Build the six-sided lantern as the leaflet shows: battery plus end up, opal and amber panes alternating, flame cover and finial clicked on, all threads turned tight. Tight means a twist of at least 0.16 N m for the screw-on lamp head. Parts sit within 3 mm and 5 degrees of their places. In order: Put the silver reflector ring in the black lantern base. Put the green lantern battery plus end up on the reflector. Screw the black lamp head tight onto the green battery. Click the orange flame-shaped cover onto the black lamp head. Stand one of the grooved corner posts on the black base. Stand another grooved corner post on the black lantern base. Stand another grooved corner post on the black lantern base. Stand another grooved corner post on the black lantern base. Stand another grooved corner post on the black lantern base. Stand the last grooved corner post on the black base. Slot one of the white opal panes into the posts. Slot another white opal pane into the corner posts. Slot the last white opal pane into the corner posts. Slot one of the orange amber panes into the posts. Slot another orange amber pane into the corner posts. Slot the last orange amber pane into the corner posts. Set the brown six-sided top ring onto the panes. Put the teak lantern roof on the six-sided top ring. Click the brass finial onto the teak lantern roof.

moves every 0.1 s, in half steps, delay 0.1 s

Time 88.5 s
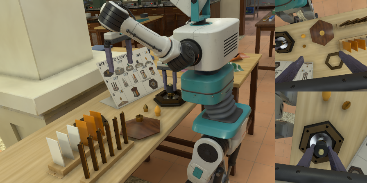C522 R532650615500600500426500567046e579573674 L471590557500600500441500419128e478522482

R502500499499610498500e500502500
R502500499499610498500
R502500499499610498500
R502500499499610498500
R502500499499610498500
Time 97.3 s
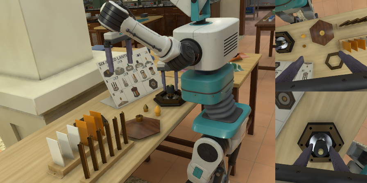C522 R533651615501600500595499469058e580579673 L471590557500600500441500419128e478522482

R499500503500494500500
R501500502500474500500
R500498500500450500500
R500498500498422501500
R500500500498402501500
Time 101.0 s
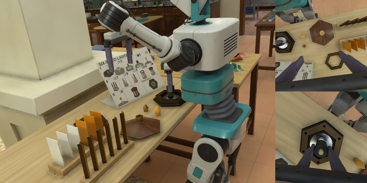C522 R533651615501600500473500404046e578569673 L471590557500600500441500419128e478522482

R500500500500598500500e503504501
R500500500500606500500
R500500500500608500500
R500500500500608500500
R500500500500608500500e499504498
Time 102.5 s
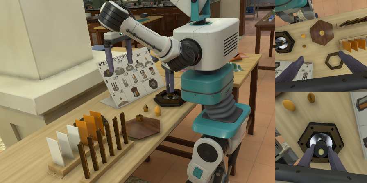C522 R532651615500600500479500598046e579574674 L471590557500600500441500419128e478522482

R502500499499536498500
R502500499499536498500
R502500499499534498500
R502500499499534498500
R502500499499536498500
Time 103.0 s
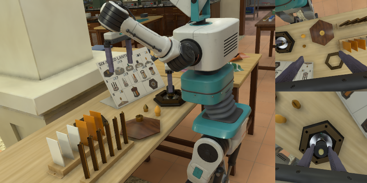C522 R532651615500600500513500599046e579575674 L471590557500600500441500419128e478522482

R502500499499536498500
R502500499499536498500
R502500499499536498500
R502500499499536498500
R502500499499534498500
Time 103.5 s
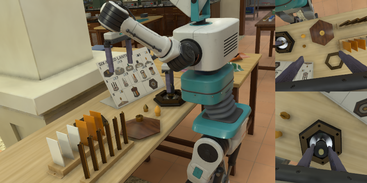C522 R532651615500600500546500589046e579576674 L471590557500600500441500419128e478522482

R502500499499534498500
R502500499499536498500e501496502
R502500499499536498500
R502500499499540498500
R502500499499566498500
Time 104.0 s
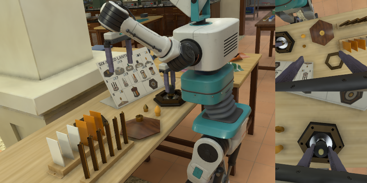C522 R532651615500600500573500568046e579576674 L471590557500600500441500419128e478522482

R502500499499592498500
R502500499499606498500
R502500499499604498500e503506501
R501500497497588499500
R501500497497566499500
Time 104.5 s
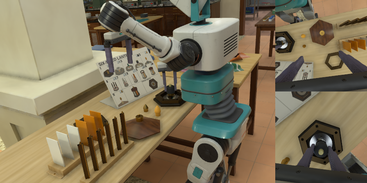C522 R533651615500600500599500486046e580579674 L471590557500600500441500419128e478522482

R501500497497536499500
hold
hold
R501498497497500499512
hold
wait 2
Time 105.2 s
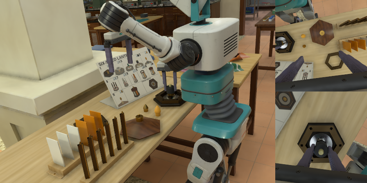C522 R533651615500600500595500469046e580579674 L471590557500600500441500419128e478522482

hold
R498500501
R499500503500496500500
R498500501500474500500
R500500500500448500500
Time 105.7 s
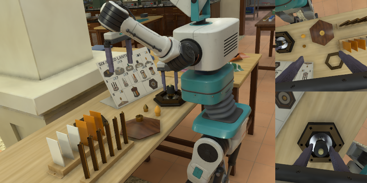C522 R533651615501600499596499473058e580579674 L471590557500600500441500419128e478522482

R500500500500422500500
R500500500500402500500e499488503
R500500500498392501500
R500500500498392501500
R500500500501392502500e499484503
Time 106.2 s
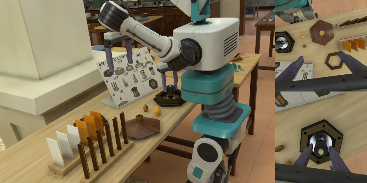C522 R533651615501600499585500553058e579577674 L471590557500600500441500419128e478522482

R500500500501392502500
R500500500498390501500
R500500500498390501500
R500500500500392500500
R500500500500392500500
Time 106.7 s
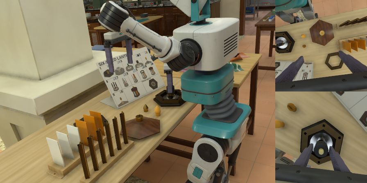C522 R533651615500600500498500600058e579575674 L471590557500600500441500419128e478522482

R500500500500392500500e498486501
R500500500498392501500
R500500500498392501500
R500500500500392500500
R500500500500390500500
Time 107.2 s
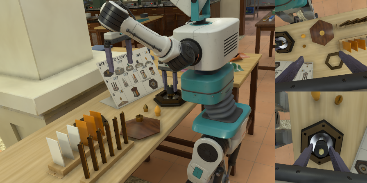C522 R533651615500600500414501551058e579572674 L471590557500600500441500419128e478522482

R500500500500390500500e498486501
R500500500498392501500
R500500500498392501500
R500500500500392500500
R500500500500392500500
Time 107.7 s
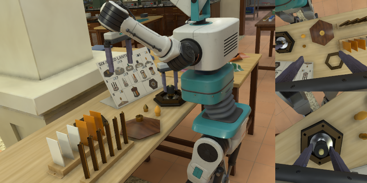C522 R533651615500600499412500452058e578570674 L471590557500600500441500419128e478522482

R500500500500392500500
R500500500500394500500e498486501
R500500500500414500500
R498500501500438500478
R500500500500466500500
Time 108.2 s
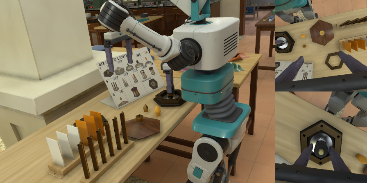C522 R533651615501600500484500401058e578568673 L471590557500600500441500419128e478522482

hold
hold
hold
hold
hold
R500500500500526500500
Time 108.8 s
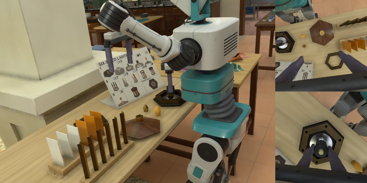C522 R533651615501600500493500400046e578568673 L471590557500600500441500419128e478522482

R500500500500552500500
R500500500500578500500
R500500500500596500500
R500500500500606500500e500504500
R500500500502608499500
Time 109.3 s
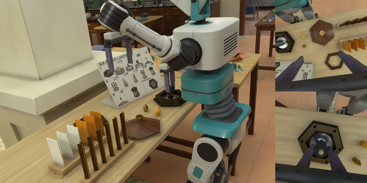C522 R533651615500600499427500432046e578570674 L471590557500600500441500419128e478522482

R500500500502606499500
R500500500502606499500
R500500500501606497500e498502501
R500500500501606497500
R502500499501608497500
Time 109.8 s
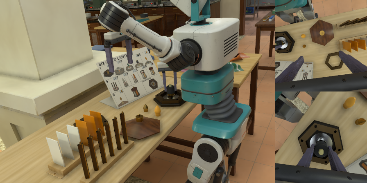C522 R532651615500600500403500525046e579572674 L471590557500600500441500419128e478522482

R502500499499608498500
R502500499499606498500
R502500499499606498500e500504500
R502500499499608498500
R502500499499608498500
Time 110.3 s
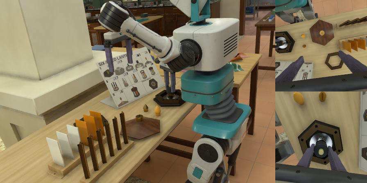C522 R532651615499600500470500595046e579574674 L471590557500600500441500419128e478522482

R502500499499606498500
R502498499499606498500
R502498499499608498500e500502500
R502498499499608498500
R502498499497606499500
